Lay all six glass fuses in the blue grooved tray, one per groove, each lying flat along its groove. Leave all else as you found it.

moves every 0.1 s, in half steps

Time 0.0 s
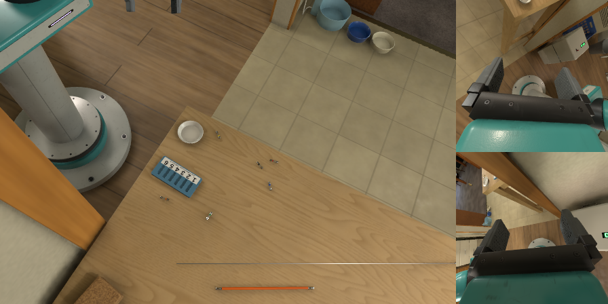C565 R376658302582556487459541419094 L477657405504569427409473469094

L500500500500500500464
L500500492500502500500
L502502480501504498500
L504506459502508499500
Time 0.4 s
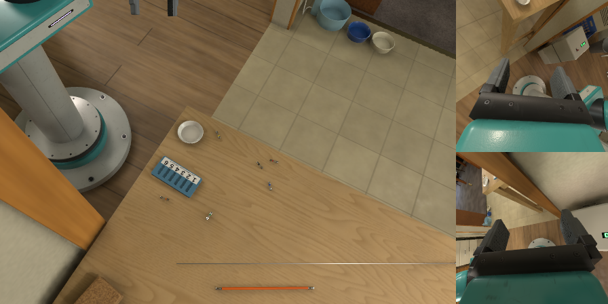C565 R376658302582556487459541419094 L477657402503569428408473471070

L505506443503510497500
L508508425504514495500
L510510411502516494500
L509512400502518494500
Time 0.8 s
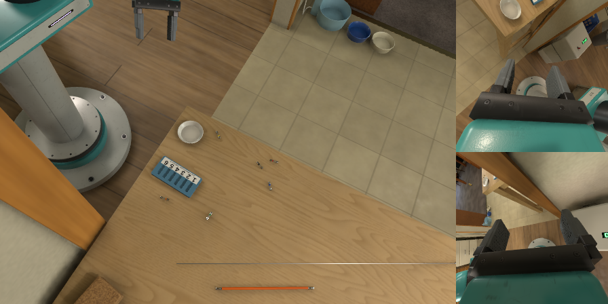C565 R377658302582556487459541419094 L479659385497570429405477481058

L510512398502518494500
L509514400502516492500
L511514401502516492500
L510514398500518492500
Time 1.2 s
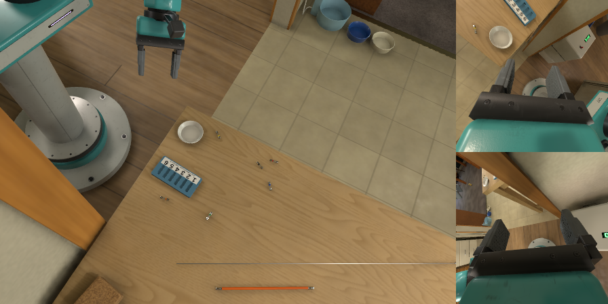C565 R377658302582556487459541419094 L481662363492572431402482493058

L509514400500518492500
L509516400502516492500
L510516403502516492500
L510518403500516492500
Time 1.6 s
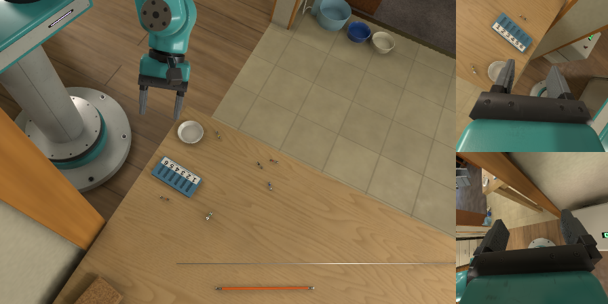C565 R376658302582556487459541419094 L484666341487574434401487506058

L510518403500516492500
L511520401503516490500
L510522403503516490500
L510526405503514490500
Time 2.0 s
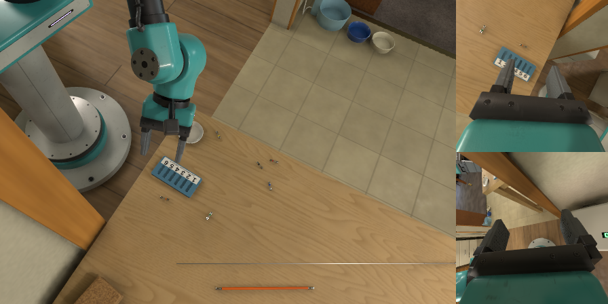C565 R376658302582556487459541419094 L486671320483576437402494518058

L510530405503514490500
L509532415503512490500
L509532430502510492500
L507530450502508494500
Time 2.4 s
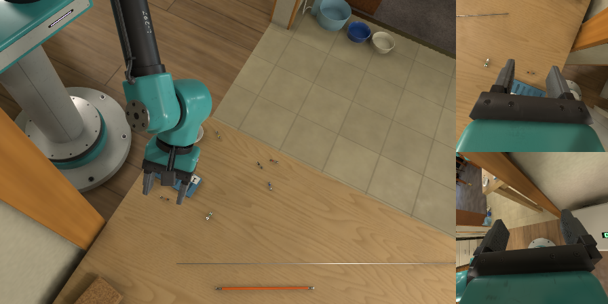C565 R376658302582556487459541419094 L488678303482579441404499527058

L504524474
L502518488
hold
L502502499
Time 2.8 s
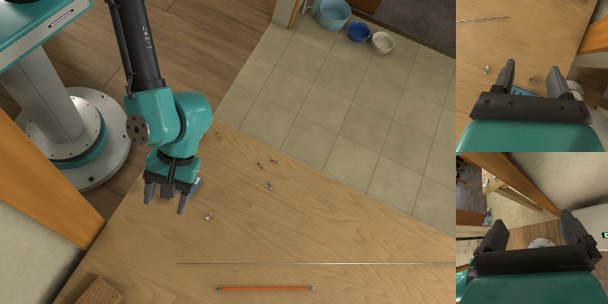C565 R376658302582556487459541419094 L488681300482579441404499528058

hold
hold
L499502502501500498474
L494510507
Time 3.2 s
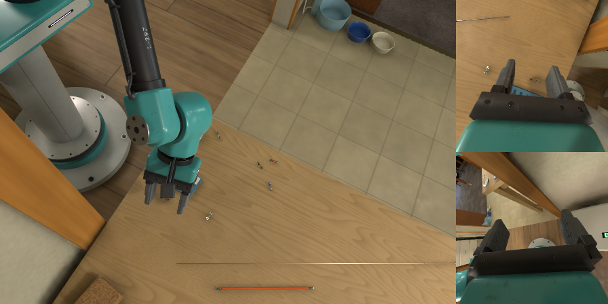C565 R376658302582556487459541419094 L488681300483579441404500528052

L491520510500502500500
L490526512
L490526512500502500488
L493522508
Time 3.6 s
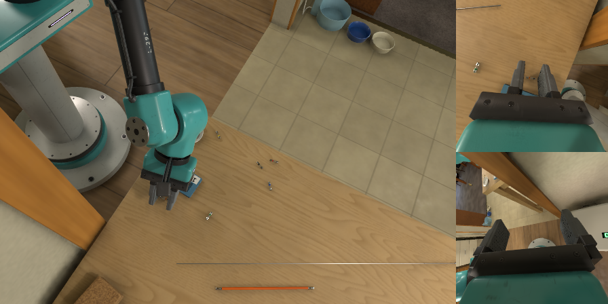C565 R376658302582556487459541419094 L486686303482579442404500529026

L497518503
L500510500
L500506500
hold
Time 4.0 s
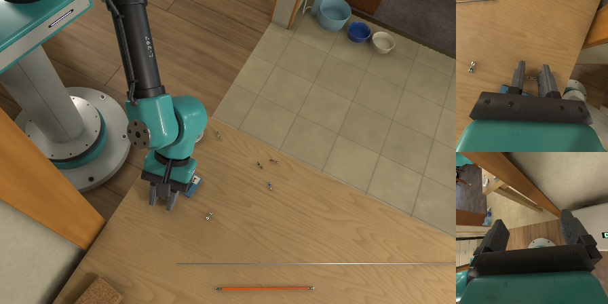C565 R376658302582556487459541419094 L486688303482579442404500529026

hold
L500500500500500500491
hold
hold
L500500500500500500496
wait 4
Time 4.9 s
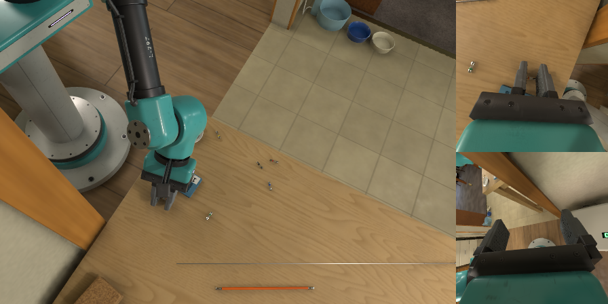C565 R376658302582556487459541419094 L486689303482579442404500529019

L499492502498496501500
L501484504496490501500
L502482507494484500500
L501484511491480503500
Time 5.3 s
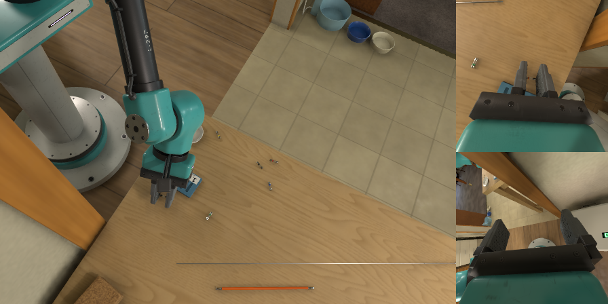C565 R376658302582556487459541419094 L486686303485578439403500525019

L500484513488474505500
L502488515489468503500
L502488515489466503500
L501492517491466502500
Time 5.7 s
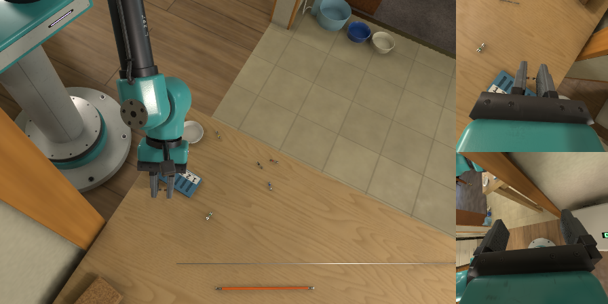C565 R376658302582556487459541419094 L486683306497572431400499503020

L501494517492466500500
L502494515494464500500
L502496515496464501500
L500496515500464500500
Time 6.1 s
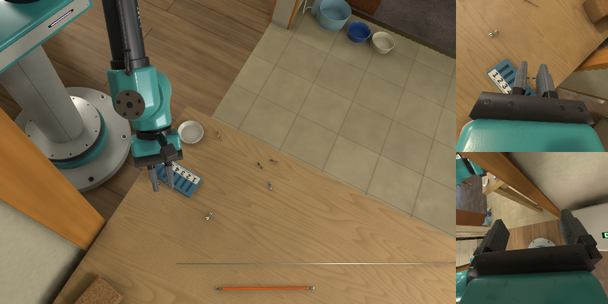C565 R376658302582556487459541419094 L487682310516568429403498477019

L501500517502464501500
L501500517506464502500
L501502517508466502500
L501502517507466504500
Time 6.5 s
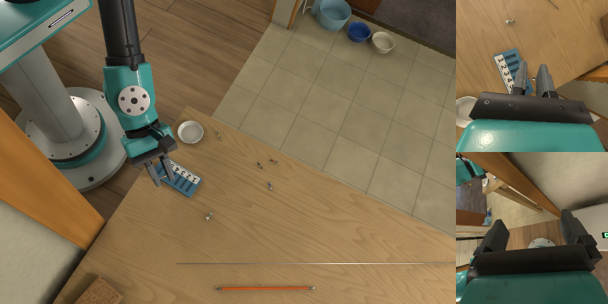C565 R376658302582556487459541419094 L487682314535570439414499449019

L501504517507464506500
L501504517508464507500
L501506517508466507500
L499506516508466507500
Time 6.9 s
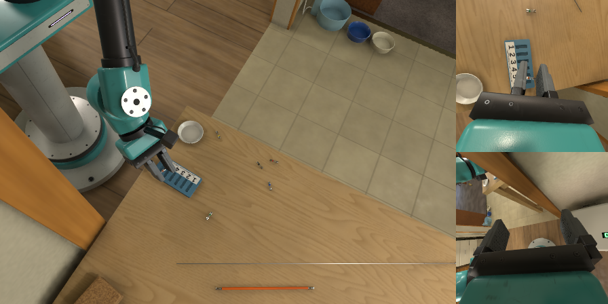C565 R376658302582556487459541419094 L487682318546575453430498428019

L500508515509470505500
L501510511507476504500
L502510509505482504500
L500510506503488503500
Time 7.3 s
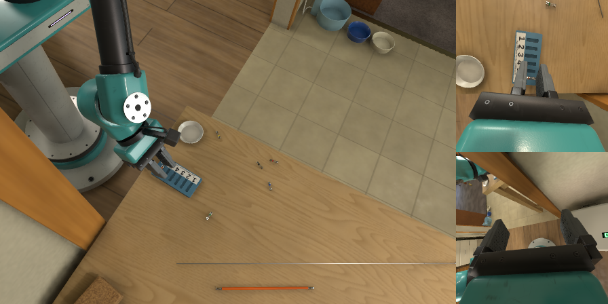C565 R376658302582556487459541419094 L487684320551579467445500416019

L499508502
hold
L502502501
hold
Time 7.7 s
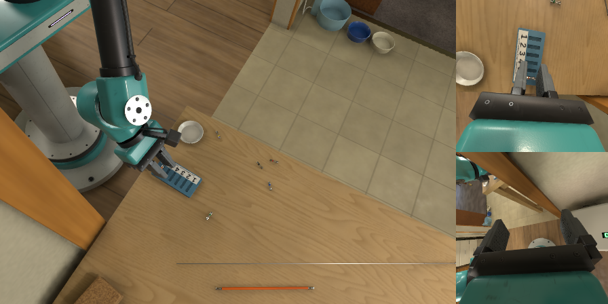C565 R376658302582556487459541419094 L487685321551580468447500415019

L500500500
hold
L500500500
L499506502500498500500
L499510502499498502500
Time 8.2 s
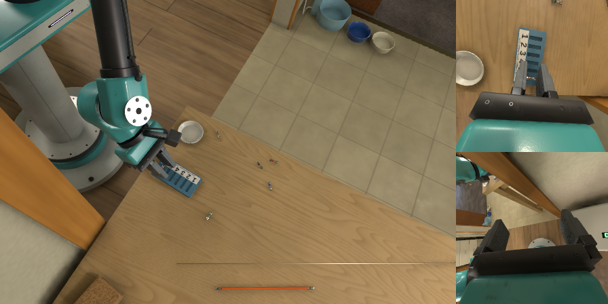C565 R376658302582556487459541419094 L487686321551580469448500415019

L498508499
L500504500500500500510
L500502500500500500506
hold
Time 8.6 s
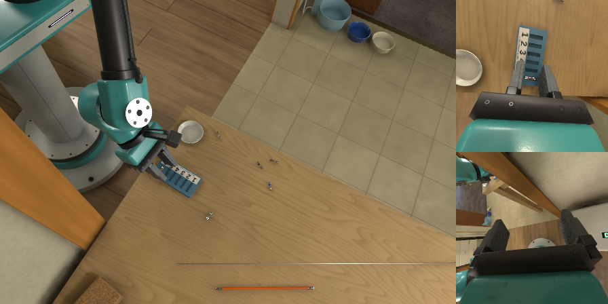C565 R376658302582556487459541419094 L487687321551580469448500415025

hold
hold
hold
L505490504500496500500
L510480509498492499500
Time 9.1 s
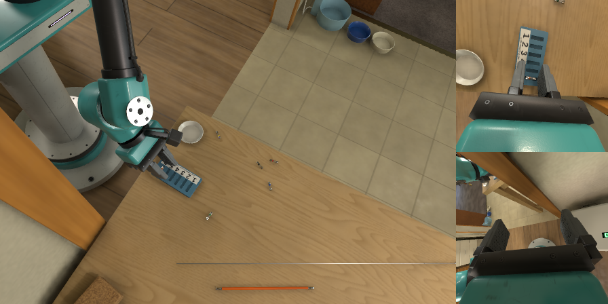C565 R376658302582556487459541419094 L488686322552580470449500414025

L520478516498484499500
L529482521500478500507
L538486528502470501500
L544488534500464500500
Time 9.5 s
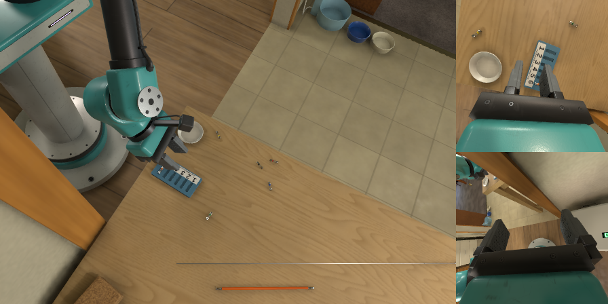C565 R376658302582556487459541419094 L494682327556580479466500406032

L545492537500464500500
L545496537500464500500
L544498534500464500500
L543502536501462502500
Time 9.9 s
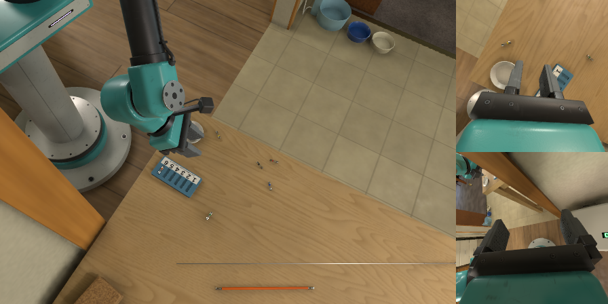C565 R376658302582556487459541419094 L504681335559580495493499400032

L542502535501464502500
L545506537500464500500
L545508537500464500500
L542512535500464500500
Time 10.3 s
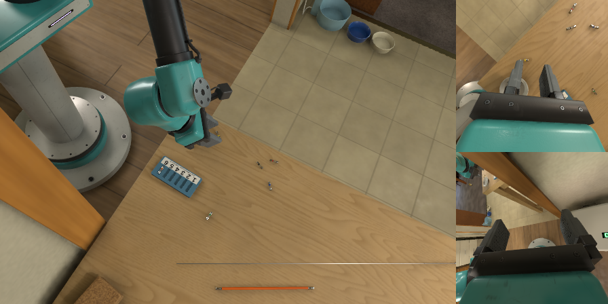C565 R376658302582556487459541419094 L513683343558581512520500402032

L537514530500468500500
L530516524502474501500
L521516519502482501500
L512516510500488500500
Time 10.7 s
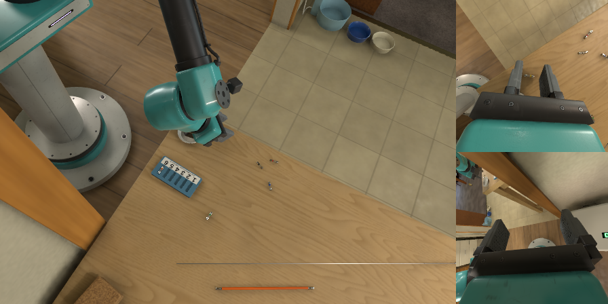C565 R376658302582556487459541419094 L519686348554581522537500407032

L505510506
L503506503
hold
hold
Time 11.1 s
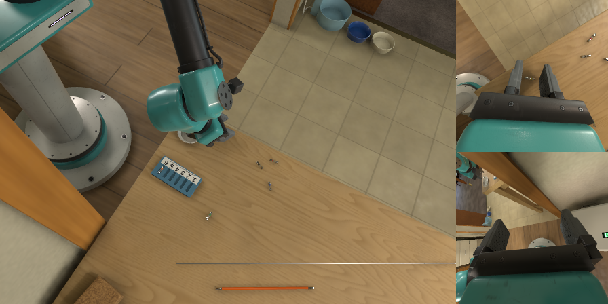C565 R376658302582556487459541419094 L520687348554581523538500408032

hold
L498504499500500500494
L498510499
L498510499
L500506500
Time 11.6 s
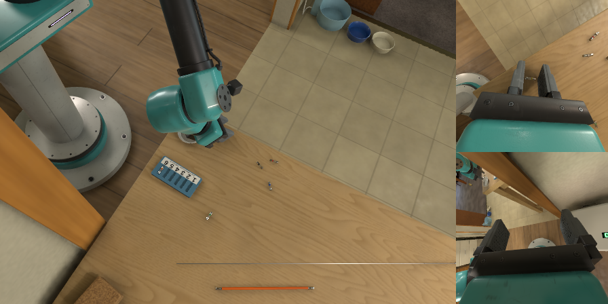C565 R376658302582556487459541419094 L519688348554581523538500408026

hold
L500500500499500502491
L500500500
L500500500500500500500
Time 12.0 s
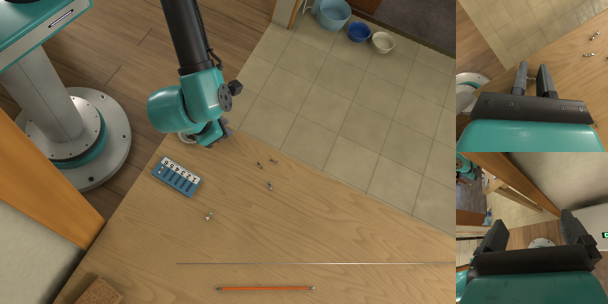C565 R376658302582556487459541419094 L519689348553582522538500408019

L500500500500500500496
L500500500
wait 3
L497490497500504500500
L492478491501508498500
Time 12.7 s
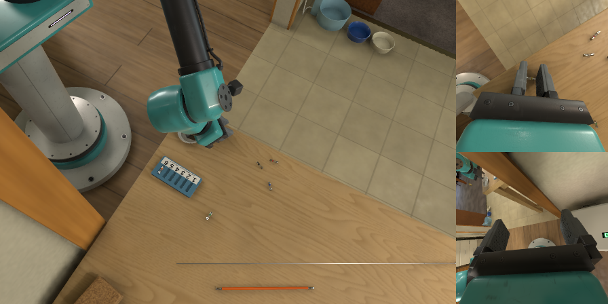C565 R377658302582556487459541419094 L519688348554582522537500407019

L484474483501516498500
L476478476500522500500
L468480467500530500500
L465484464500534500500
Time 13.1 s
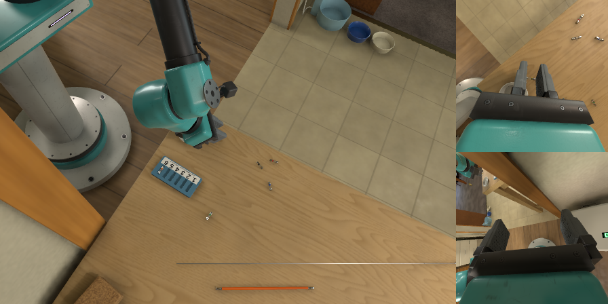C565 R376658302582556487459541419094 L515684344557581515525500403019

L463490462500536500500
L462494461500536500500
L460498461500536500500
L460498461498538499500
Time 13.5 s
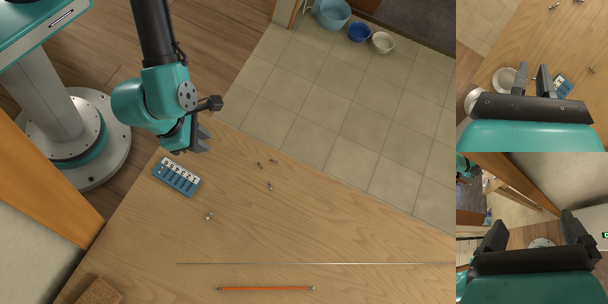C565 R376658302582556487459541419094 L506682334559581497495500400019

L460502461498538499500
L460504461500536500500
L459506463501536498500
L461510463501536498500
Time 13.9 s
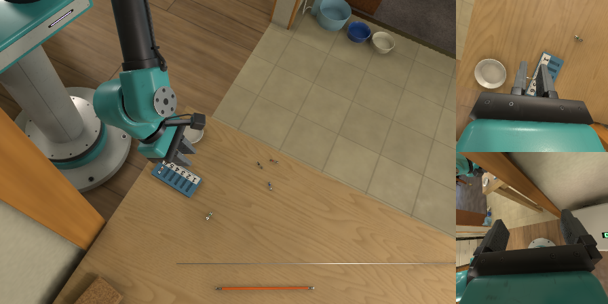C565 R376658302582556487459541419094 L497682326556580481468500405019

L466514467500532500500
L469516472500526500500
L479518481500518500500
L487516488499512502500
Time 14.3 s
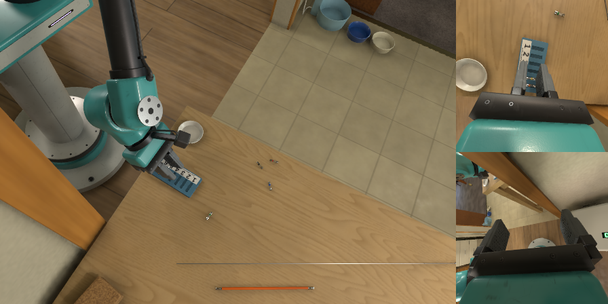C565 R376658302582556487459541419094 L491686320552580471450501413019

L495510494
L498506499
hold
hold
